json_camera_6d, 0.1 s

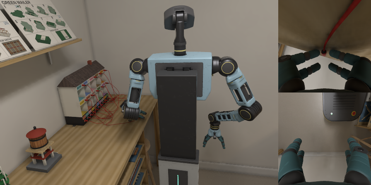R 524 367 1563, 8 93 36, -96 -2 28, 112, tips 19 -66 131, 19 66 131, -19 66 131, -19 -66 131. L 25 188 1796, 55 42 72, -72 -20 67, 18, tips 19 17 109, 19 -18 109, -19 -17 109, -19 17 109. Base. Camera 1681, -8 -93 -36
{"right": {"position": [0.524, 0.367, 1.563], "rotation": [-0.269, 0.371, -0.889, -0.960, -0.022, 0.281], "gripper": 0.112, "thumb": [0.019, -0.066, 0.131], "index": [0.019, 0.066, 0.131], "middle": [-0.019, 0.066, 0.131], "ring": [-0.019, -0.066, 0.131]}, "left": {"position": [0.025, 0.188, 1.796], "rotation": [-0.418, 0.888, -0.192, -0.721, -0.195, 0.665], "gripper": 0.018, "thumb": [0.019, 0.017, 0.109], "index": [0.019, -0.018, 0.109], "middle": [-0.019, -0.017, 0.109], "ring": [-0.019, 0.017, 0.109]}, "base": [0.000, 0.000, 0.000]}

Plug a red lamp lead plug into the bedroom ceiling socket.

{"right": {"position": [0.524, 0.367, 1.563], "rotation": [-0.269, 0.370, -0.889, -0.959, -0.021, 0.281], "gripper": 0.112, "thumb": [0.019, -0.066, 0.131], "index": [0.019, 0.066, 0.131], "middle": [-0.019, 0.066, 0.131], "ring": [-0.019, -0.066, 0.131]}, "left": {"position": [0.026, 0.190, 1.796], "rotation": [-0.419, 0.887, -0.194, -0.721, -0.196, 0.664], "gripper": 0.018, "thumb": [0.019, 0.017, 0.109], "index": [0.019, -0.017, 0.109], "middle": [-0.019, -0.017, 0.109], "ring": [-0.019, 0.017, 0.109]}, "base": [0.000, 0.000, 0.001]}
